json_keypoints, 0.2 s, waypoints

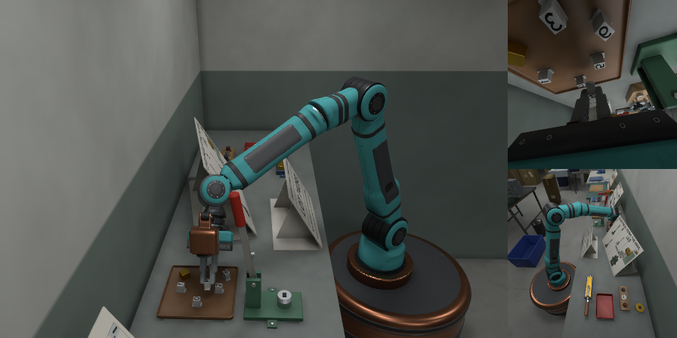R 701 527 66, 8 64 -77, -99 13 1, 13. Base. Camera 599 1356 795, -2 -89 -45, -100 3 -1
{"arm": {"points": [691.9, 450.6, 157.5, 717.4, 525.1, 65.6, 684.8, 529.4, 65.8]}, "base": [0.0, 0.0, 0.000]}

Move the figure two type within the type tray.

{"arm": {"points": [674.6, 446.5, 158.9, 722.0, 509.1, 67.1, 697.2, 521.7, 67.1]}, "base": [0.0, 0.1, 0.000]}
